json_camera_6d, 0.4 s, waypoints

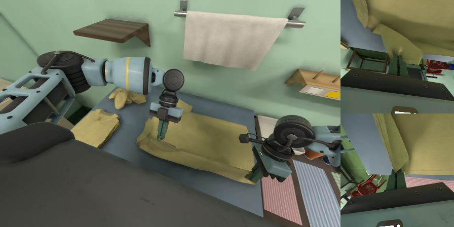R 293 225 400, -13 86 49, 31 -43 85, 3. L -35 85 436, -21 95 24, 93 27 -27, 3. Base. Head 20 52. Camera 515, 0 -62 -78
{"right": {"position": [0.293, 0.225, 0.400], "rotation": [-0.941, -0.262, 0.212, 0.311, -0.430, 0.848], "gripper": 0.003}, "left": {"position": [-0.035, 0.085, 0.436], "rotation": [0.317, -0.164, 0.934, 0.926, 0.267, -0.267], "gripper": 0.003}, "base": [0.000, 0.000, 0.000], "head": [0.353, 0.901]}

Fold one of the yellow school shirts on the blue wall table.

{"right": {"position": [0.297, 0.220, 0.410], "rotation": [-0.941, -0.267, 0.207, 0.289, -0.318, 0.903], "gripper": 0.000}, "left": {"position": [-0.023, 0.072, 0.467], "rotation": [0.356, -0.065, 0.932, 0.906, 0.268, -0.327], "gripper": 0.002}, "base": [0.000, 0.000, 0.000], "head": [0.351, 0.898]}
